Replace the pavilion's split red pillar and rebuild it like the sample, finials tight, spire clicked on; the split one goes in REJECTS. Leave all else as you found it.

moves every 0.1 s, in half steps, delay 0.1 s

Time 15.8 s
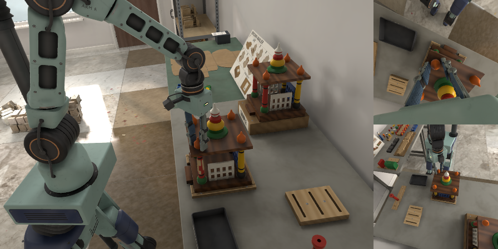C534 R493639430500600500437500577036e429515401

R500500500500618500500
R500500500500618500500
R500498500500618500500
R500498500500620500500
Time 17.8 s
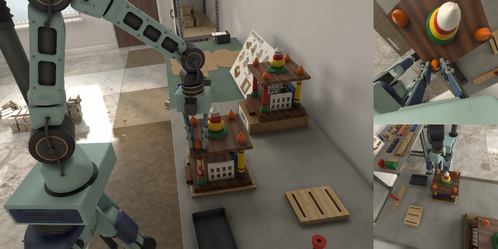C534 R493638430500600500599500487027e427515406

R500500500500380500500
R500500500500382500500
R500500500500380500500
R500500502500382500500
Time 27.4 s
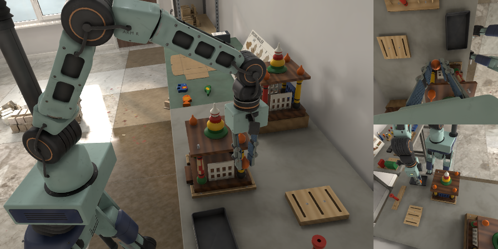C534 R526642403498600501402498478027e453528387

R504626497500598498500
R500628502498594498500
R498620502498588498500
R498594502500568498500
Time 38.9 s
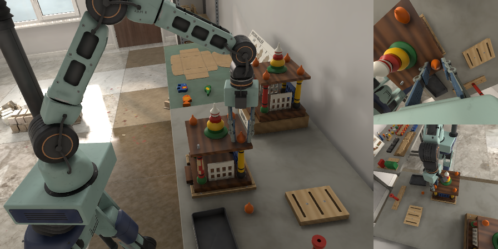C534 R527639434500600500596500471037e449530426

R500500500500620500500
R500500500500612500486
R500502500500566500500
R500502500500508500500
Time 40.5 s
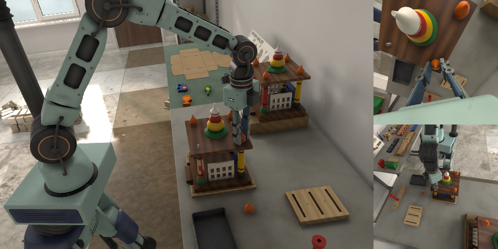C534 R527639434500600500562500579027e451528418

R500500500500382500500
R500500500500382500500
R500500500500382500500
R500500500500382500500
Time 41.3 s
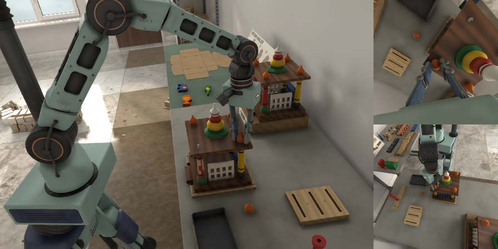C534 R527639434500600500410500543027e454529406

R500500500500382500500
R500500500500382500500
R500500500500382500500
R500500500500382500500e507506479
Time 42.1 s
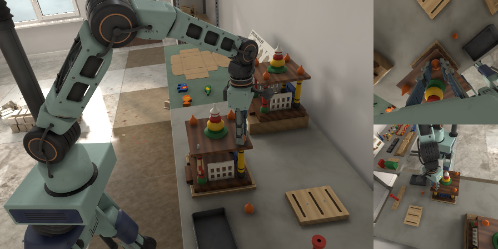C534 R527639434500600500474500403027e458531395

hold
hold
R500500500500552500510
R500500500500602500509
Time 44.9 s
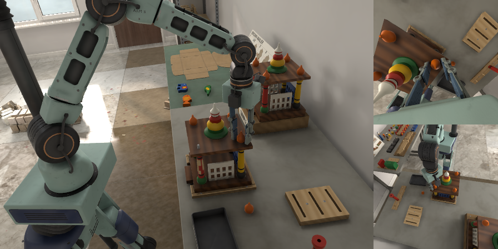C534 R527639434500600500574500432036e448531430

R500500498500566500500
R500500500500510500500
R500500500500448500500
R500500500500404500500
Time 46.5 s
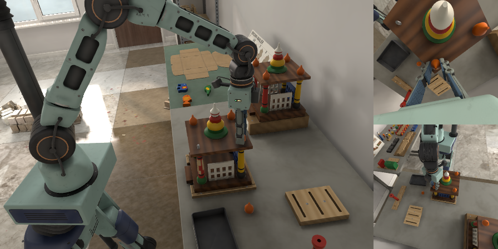C534 R527638434500600500522500598027e451528415

R500500500500382500500
R500500500500380500500
R500500498500382500500
R500500498500382500500
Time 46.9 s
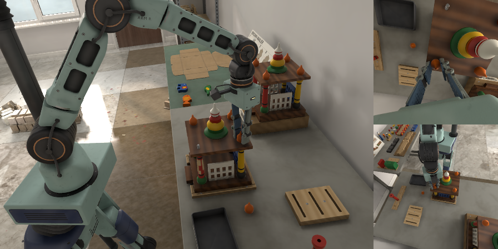C534 R527638434500600500438500578027e453528409

R500500498500382500500
R500500498500382500500
R500500498500382500500
R500500498500382500500
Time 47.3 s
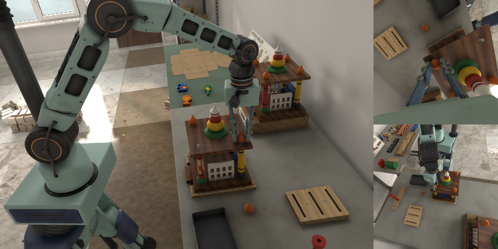C534 R527638434499600501400499501027e455529403

R500500498500382500500
R500500498500382500500
R500502498500382500500
R500502498500390500500
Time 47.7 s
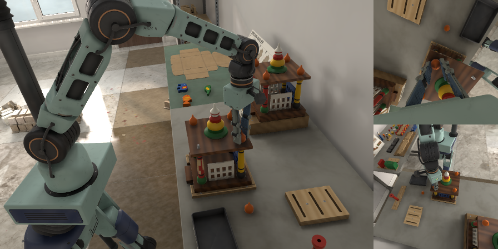C534 R527638434499600500437500422027e457530397

R500502500500432500500
R500502500500476500500
hold
hold
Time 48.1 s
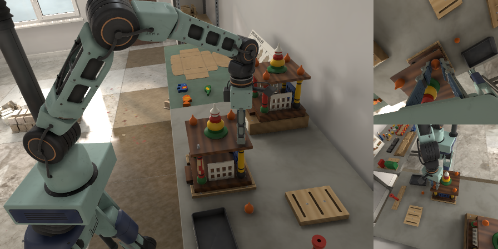C534 R527638434500600500485500401027e458532393

R500502500500550500510
R500502500500600500509
R500500500500618498500
R500498500500618498500
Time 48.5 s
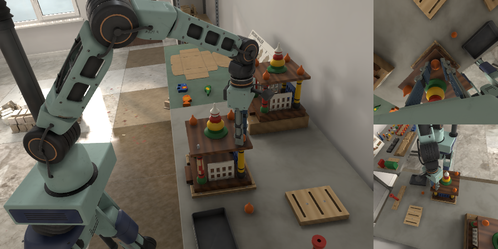C534 R527639434499600500450500413036e457531396

R500498500500620500500
R500500502500620500500
R500500502500618500500
R500498500500618500500
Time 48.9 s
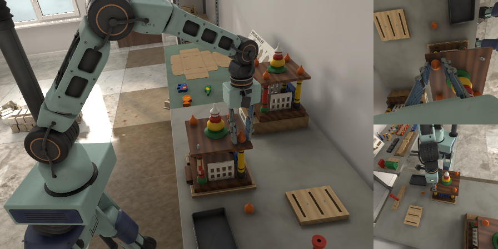C534 R527638434500600500401500485036e455529402

R502498500500618500500
R500500500500618500500
R500500500500620500500
R500500500500620500500
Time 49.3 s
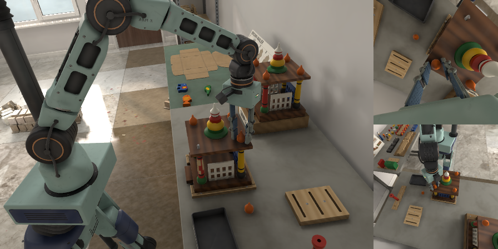C534 R527638434499600500426500567036e453528408

R500500500500618500500e489498532
R500500500500618500500
R500500502500620500500
R500500500500618500500
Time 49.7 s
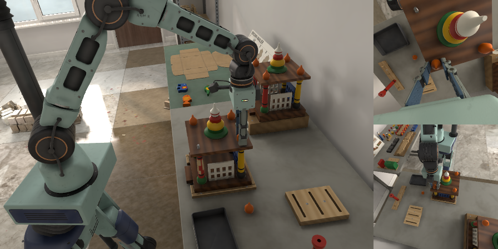C534 R527638434500600500507500600036e451528414

R500500500500616500500
R498500500500620500500
R500500500500620500500
R500500500500618500500
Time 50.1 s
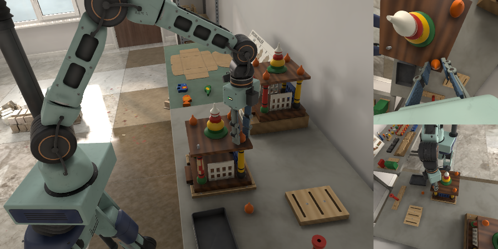C534 R527638434500600500583500556036e450529420

R500502500500620500500
R500502500500618500500
R500500500500618500500
R500500500500618502500
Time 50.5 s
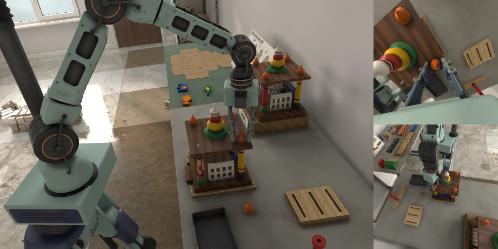C534 R527638434500600500596500471036e448530426

R498500500500620502500
R500500500500610500487
R500500500500564500500
R500500500500510500500
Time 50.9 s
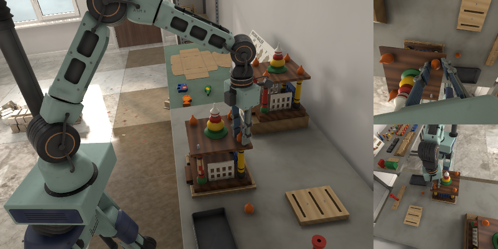C534 R527638434500600500539501408034e447532432

R500500500500450500500
R500500500500404500500
R500500500500384500494
R500500500500382498500
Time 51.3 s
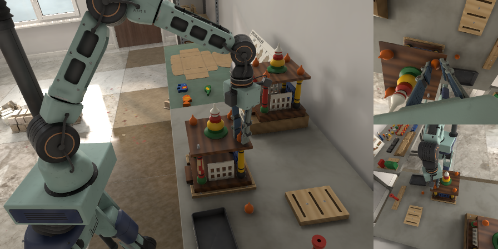C534 R527638434499600500563501423027e448531430

R500500500500380498500
R500500500500382500500
R500500500500382500500
R500500500500382500500
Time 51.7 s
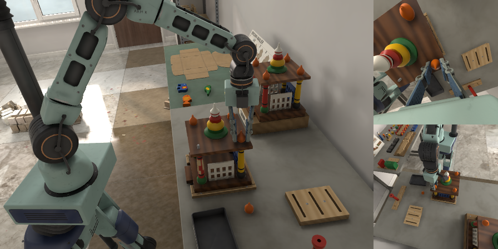C534 R527638434499600500600501501027e449529423

R498500500500380500500
R498500500500382500500
R498500500500382500500
R498500500500382500500
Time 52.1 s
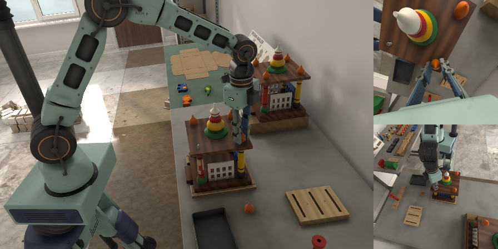C534 R527638434500600500562500579027e450528417

R498500500500382500500
R498500500500380500500
R498500500500380500500
R498500500500382502500
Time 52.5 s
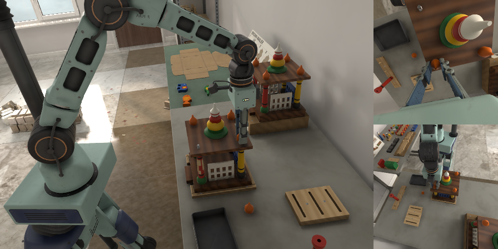C534 R527638434500600500477500597027e452528411

R498500500500384500500
R498500500500382500500
R498500500498382500500
R500500500498382500500
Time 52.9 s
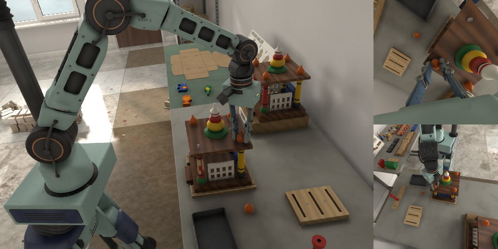C534 R527638434500600501410500544027e453528406

R500500500500382500500e507504481
R500500500500380500500
R500500500500382500500
R500500500500382502500
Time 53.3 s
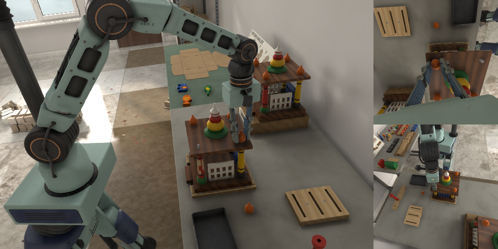C534 R527638434500600500410500457027e455529401

R500498500500382500500
R500496500500390500500
R500496500500432500500
R500498500500476500500
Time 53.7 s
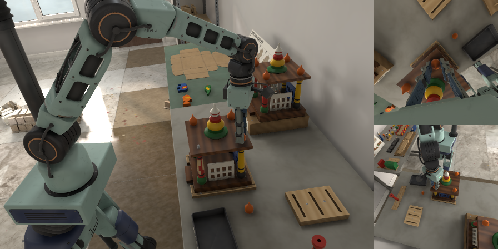C534 R527637434500600500475500403027e457531395

R500500500
hold
R500498500
R500488500
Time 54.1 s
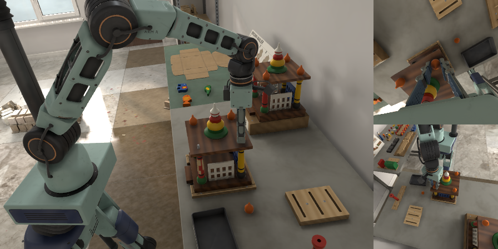C534 R527637434500600500485500401027e457531394

R502474498500504500500
R506464489500522500500
R515464476500546500500
R534478442500572500500
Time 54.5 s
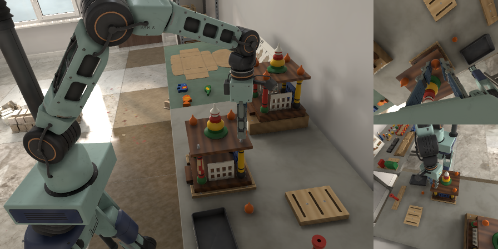C534 R528631432500600500473500404027e456530394

R554494413500590500500
R560508402502600500500
R557522407500606500500
R546542427498608500500
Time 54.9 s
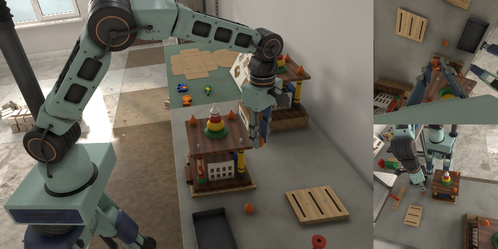C534 R539631414499600501418500443027e458532392

R534566444498608498500
R522592469498606498500
R510610484500606498500
R504618497500604498500
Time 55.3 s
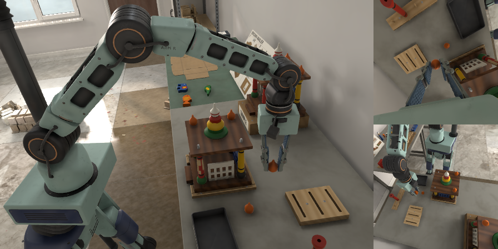C534 R546647404499600500402499521027e466539393

R500618500500602498500
R498618502500598500500
R500612502500592500500
R500588500500572498500
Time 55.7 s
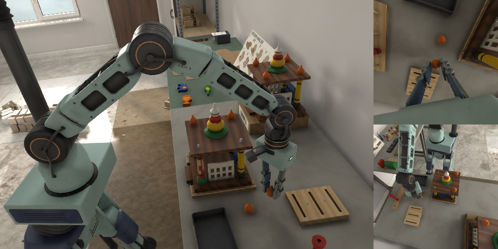C534 R546673404499600501444499583027e474549398

R500558500500546498500
R498536500500522498500
R500524502
R500512500
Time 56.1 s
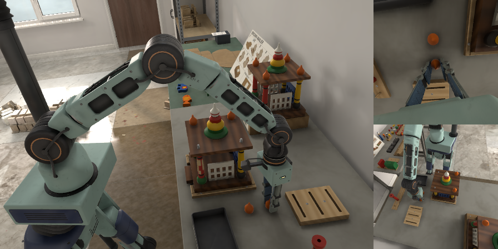C534 R546685404500600500471499596027e479557402

R500506500500500500500
hold
hold
R500502500
hold
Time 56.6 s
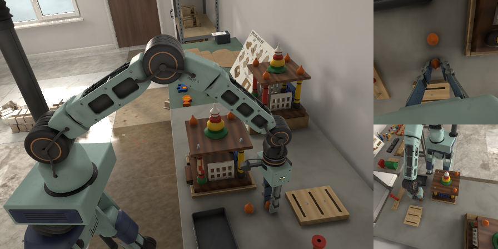C534 R546685404500600500471500596027e480557402

hold
hold
R500500500500500500500
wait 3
R500500500500500500510
R500500500500500500509
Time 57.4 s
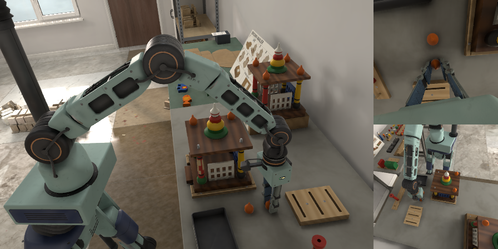C534 R546685404500600500471500596027e479557402

hold
hold
R500498500
R500488500500502500500
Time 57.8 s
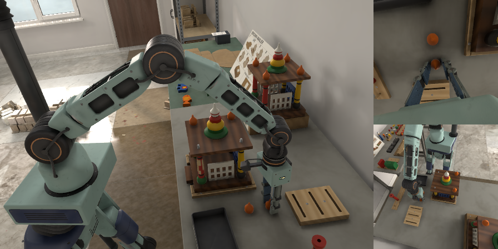C534 R546685404500600500471500596036e479557402

R500470500500510500512
R500438500500534500500
R500410500500556502500
R500392500500568502500
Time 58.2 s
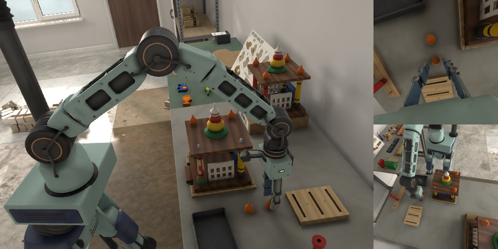C534 R546676404500600500489500599048e477553403

R500384500500574500500
R497382505500578500500
R496382511500582502500
R492388525500588502500
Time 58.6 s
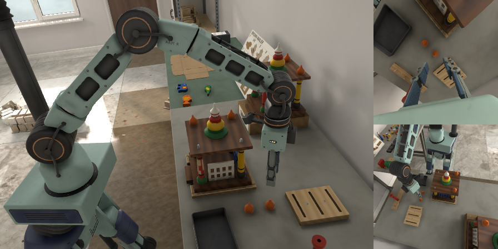C534 R546650404500600500545500590048e468542408

R486398544500596502500
R476414570500602502500
R469434590500602502500
R465460602500596502500
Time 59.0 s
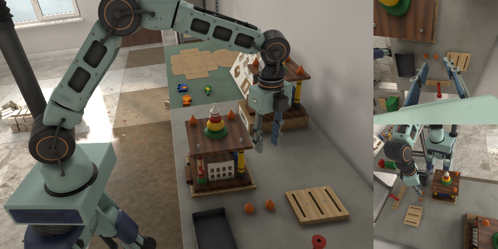C534 R542629416500600501593500537048e459534415

R463480608500588502500
R462492613500582500500
R460498613500578502500
R460500613500576502500
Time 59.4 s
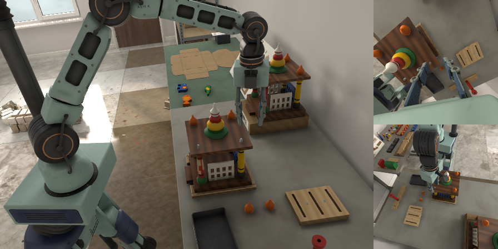C534 R534625439500600500596500473048e450531427

R462502613500576502500
R463502607500574500500
R467506594500568500500
R480516559500552500500e486518541
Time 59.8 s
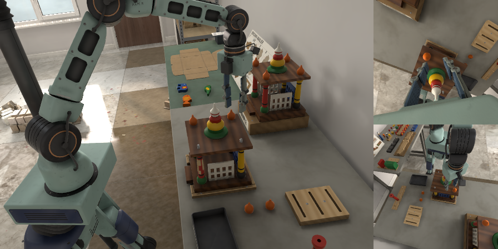C534 R525625463500600500567500426048e443533439

R492524529500534500500e494516527
R497516508502518502500e499508510
hold
hold
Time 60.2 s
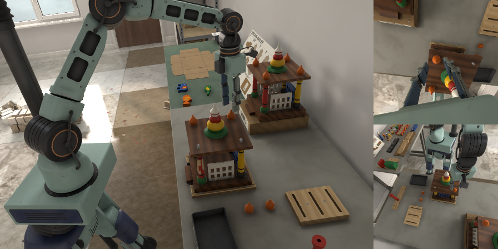C534 R523629469500600500549500413048e442536445

hold
hold
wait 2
R502512500
R502524500500500498500
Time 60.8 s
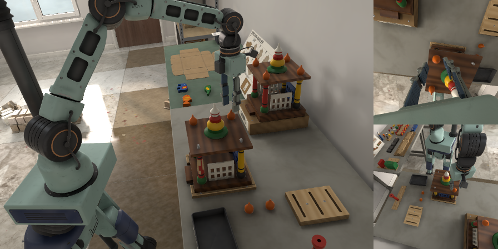C534 R523629469500600501549501413048e442536445

R504536497
R502542498
R502536498
R502524500500500498473
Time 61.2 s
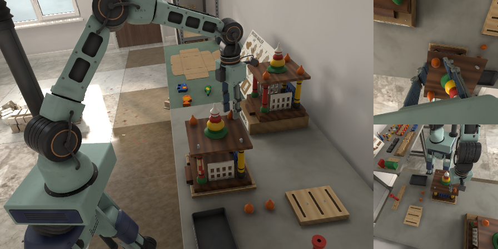C534 R524637468500600500549500413048e443538446

R500512500
R498506500500498500500
R500504500500496500500
R500502500498486500500
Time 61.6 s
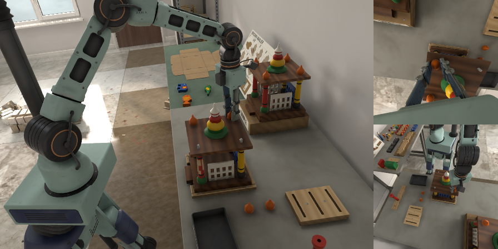C534 R524639469501600500550500413027e443539447

R500502500498444500500
R500502500498402500500
R500502500500386500490
R502502500500380500500
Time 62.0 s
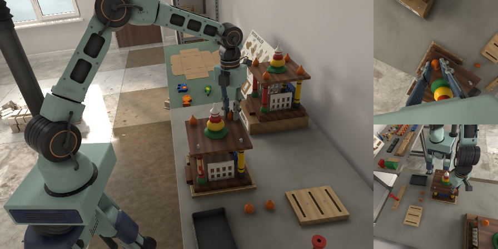C534 R524639469500600500585499448027e445538445

R502502500500380500500
R502502500498382500500
R502502500498382500500
R502502500500382500500
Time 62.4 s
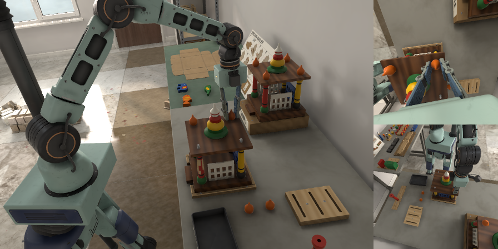C534 R524639469500600499594500535027e448536438

R504502499500382500500
R504502499500380500500
R504502499498380500500
R504502499498382500500
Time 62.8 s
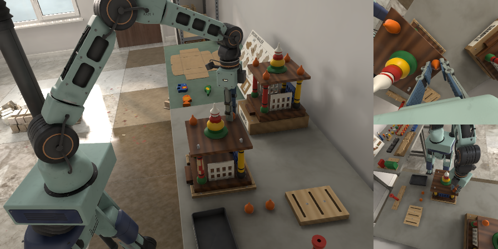C534 R523639469501600500531500595027e451534432

R504502499498380500500
R504502501498380500500
R504502501498380500500
R504502501498382500500
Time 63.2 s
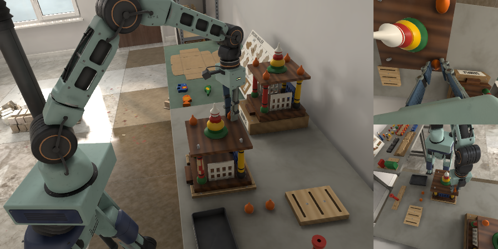C534 R523639469500600500445500583027e454534427

R504502501500380500500
R504502501500382500500
R502502502500382500500
R502502502500382500500
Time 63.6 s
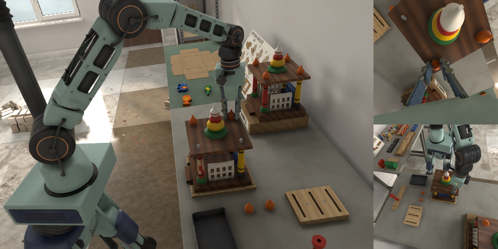C534 R524639469500600500400500509027e457535421

R502502502500382500500
R502502502500382500500
R502502502498382500500
R502502502498382500500
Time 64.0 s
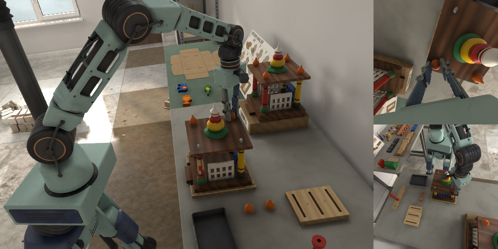C534 R524639469500600500431500427027e461536416

R502502502498380500500
R502502502500388502500e515510482
R502502502500432502500
R502502500500476500500
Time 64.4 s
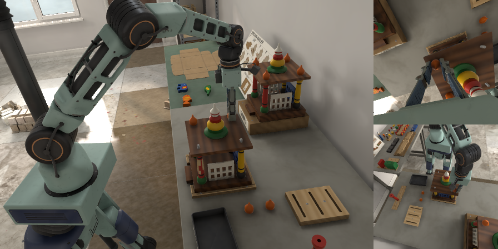C534 R524639469500600500507500400027e464538411

hold
hold
R500502500500550500510
R500502500500600500500
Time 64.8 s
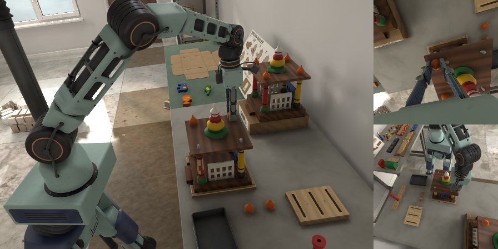C534 R524639469500600500507500400027e464538411

R500502502500618498500
R500500500500620498500
R500500500502618500500
R500498500502618500500
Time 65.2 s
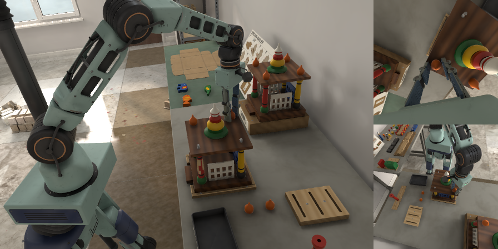C534 R524639469501600500427500432037e461536416

R500498500500618500500
R500500500500618500500
R500500500502618500500
R500500500502618500500
